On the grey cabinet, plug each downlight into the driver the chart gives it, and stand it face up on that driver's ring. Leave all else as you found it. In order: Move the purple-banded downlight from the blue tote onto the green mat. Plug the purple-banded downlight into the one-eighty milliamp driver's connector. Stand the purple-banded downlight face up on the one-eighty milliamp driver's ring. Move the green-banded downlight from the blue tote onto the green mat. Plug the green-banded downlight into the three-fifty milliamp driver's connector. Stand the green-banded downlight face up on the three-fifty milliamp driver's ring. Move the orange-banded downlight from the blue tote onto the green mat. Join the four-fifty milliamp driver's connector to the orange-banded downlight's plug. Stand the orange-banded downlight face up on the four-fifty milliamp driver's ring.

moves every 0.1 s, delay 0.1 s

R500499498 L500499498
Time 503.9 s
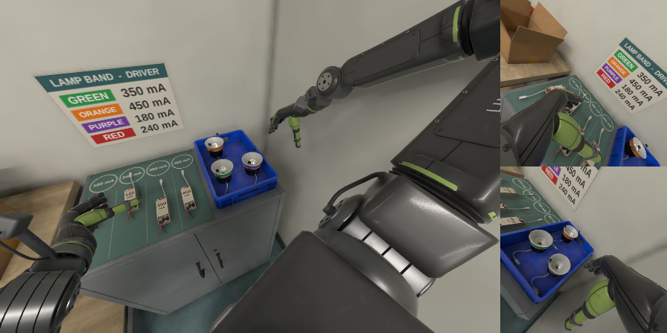C544 R527588374500600499431501572096t515488623i521606624m504606625r487607622l472604602e580499304 L416590311523534591597483482096t515512623i521394624m504394625r487393622l472396602e412623210 E457544

L496500497500500502500
L489502495499500504500
L479505490498501509500
L468507485496502514500
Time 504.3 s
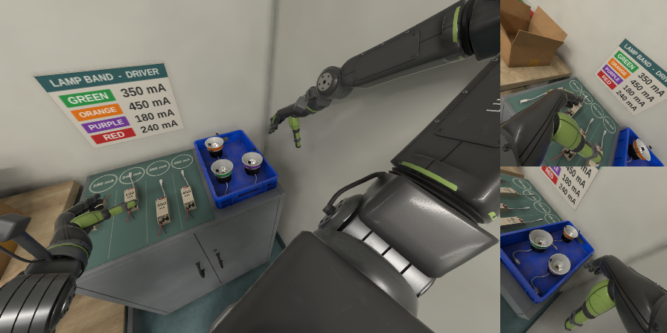C544 R527588374500600499431501572096t515488623i521606624m504606625r487607622l472604602e580499304 L412592309521537590598490481096t515512623i521394624m504394625r487393622l472396602e409622205 E457544

L457508480495502519500e474480457
L450507475494503524500e472472449
R500498499 L451504473493503524500e476470450
L458501475494503522500e483470457
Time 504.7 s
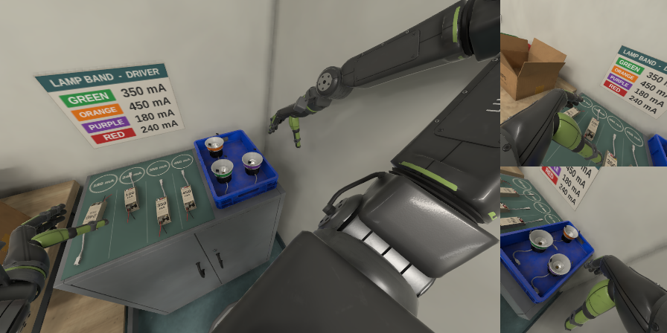C544 R527588374500600499431501572096t515488623i521606624m504606625r487607622l472604602e580499304 L392595299510551585595519477096t515512623i521394624m504394625r487393622l472396602e399611185 E457544

L468499480495503518500
L478499485496502512500
L489499492498501507500
L496499497
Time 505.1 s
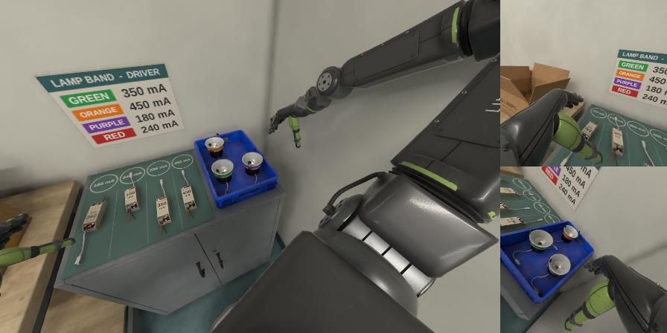C544 R527588374500600499431501572096t515488623i521606624m504606625r487607622l472604602e580499305 L381596293502558582589536472096t515512623i521394624m504394625r487393622l472396602e396603174 E457544

hold
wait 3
L501499498
hold
L500498498
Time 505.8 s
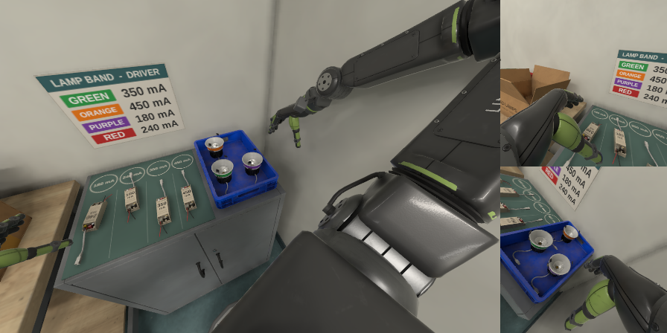C544 R527588374500600499431501572096t515488623i521606624m504606625r487607622l472604602e580499305 L381596293502558582589537472096t515512623i521394624m504394625r487393622l472396602e396603174 E457544

hold
hold
hold
Lt507496501i500497499m500499500
Lt537474501i501491496m500491499r500496499
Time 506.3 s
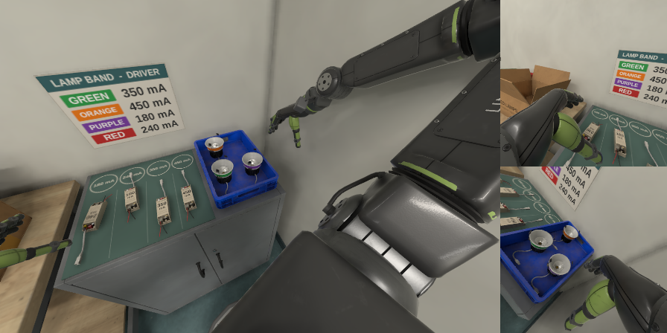C544 R527588374500600499431501572096t515488623i521606624m504606625r487607622l472604602e580499305 L381595293502558582589537472096t516511623i521394624m504394625r487393622l472396602e396602174 E457544

Lt558443487i503475486m500478495r499487495l497496497
Lt550418467i505470479m500461483r496472485l494491493
Lt510412453i505470475m500465479r496469480l490484486
Lt486438464i503484485r496479484l491484485
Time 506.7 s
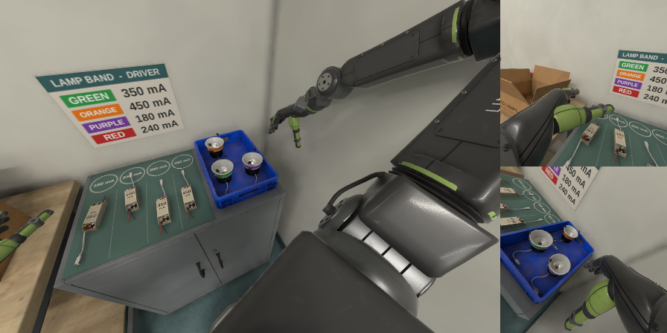C544 R527588374500600499431501572096t515488623i521606624m504606625r487607622l472604602e580499305 L381595293502558581589537472055t579430595i525365606m504356611r484366608l467389598e396602174 E457544

Lt480468481i501495495m501491491l494492492
Lt488490495i501499499m501499499
Lt493502506i501510509m500523516r501512510l499501500
Lt491511513i502515513m500581519r504560521l503525513
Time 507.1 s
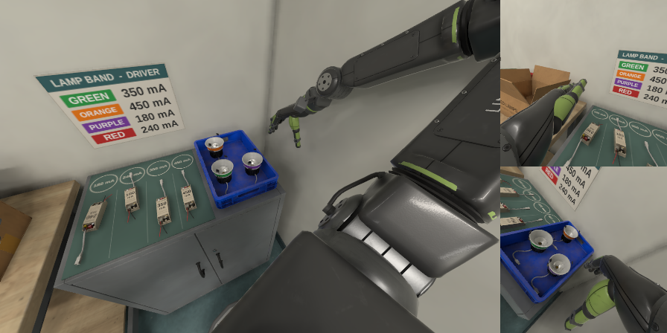C544 R527588374500600499431501572096t515488623i521606624m504606625r487607622l472604602e580499305 L381595293502558582589537472022t557401580i527364605m504362614r483365607l461384593e396602174 E457544

Lt485517516i502527518m501606480r507598492l511566504
Lt477518512m501581444r506587450l516577471
Lt482512507i500514507m501533445r504543439l511551450
Lt491507502i500506503l506515460
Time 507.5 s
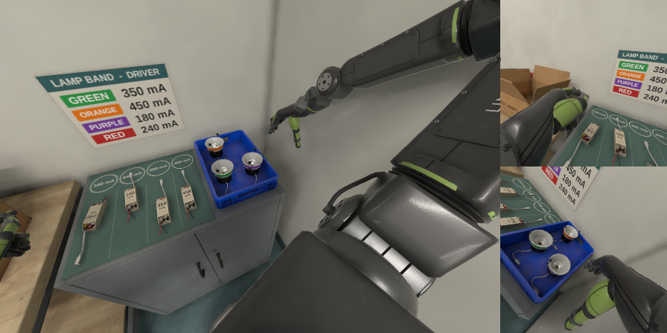C544 R527588374500600499431501572096t515488623i521606624m504606625r487607622l472604602e580499305 L381595293502558581589537472000t535418595i529387620m505460572r490464570l476464571e396602174 E457544

Lt497503500m500499493l503499484
Lt500502500m500500497l501499495
Lt500501500 B503504495
Lt500501500 B512512483
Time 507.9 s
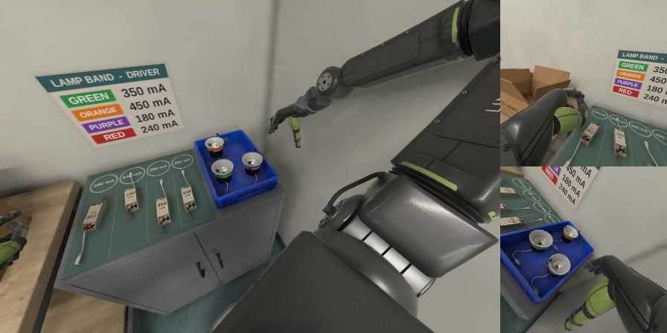C544 R527588374500600499431501572096t515488623i521606624m504606625r487607622l472604602e579499305 L381595292502558581589537472000t533421595i529390621m505460564r490462559l478463555e395602174 E457544

B523523467
B532532453
L492504500 B538537446
B539538445
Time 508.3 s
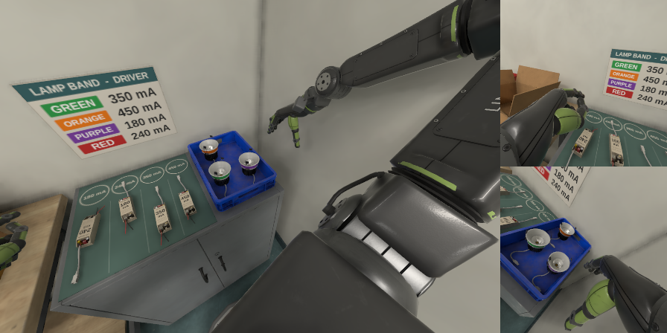C544 R526587374501600499431501572096t515488623i521606624m504606625r487607622l472604602e581499307 L380596292502558582589536472000t533422595i529390621m505460564r490462559l478463554e400602172 E457544

B535535450
B526527461
B516516476
hold
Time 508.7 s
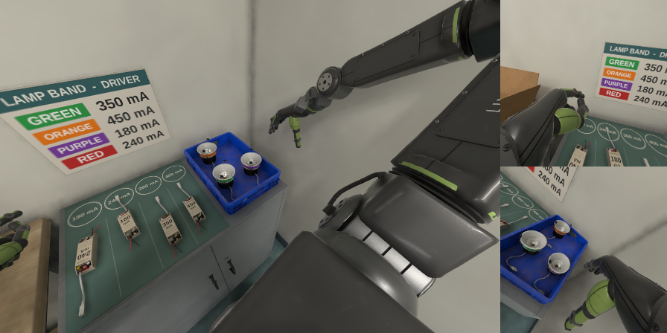C544 R529588374501600499431501572096t515488623i521606624m504606625r487607622l472604602e584499304 L382596293502558582589536472000t533422595i529390621m505460564r490462559l478463554e399603174 E457544

L507496499
hold
hold
hold
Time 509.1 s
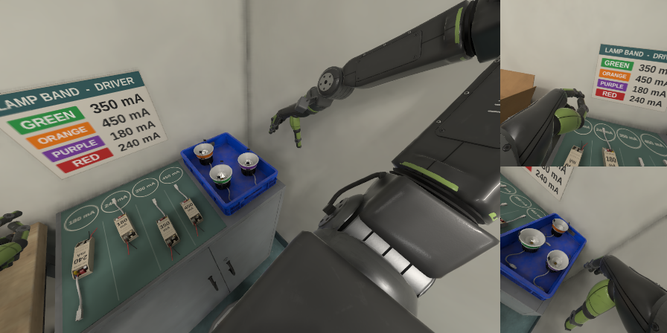C544 R527588374500600499431501572096t515488623i521606624m504606625r487607622l472604602e579499305 L381595292502558581589537472000t533422595i529390621m505460564r490462559l478463554e394602174 E457544

hold
hold
hold
hold
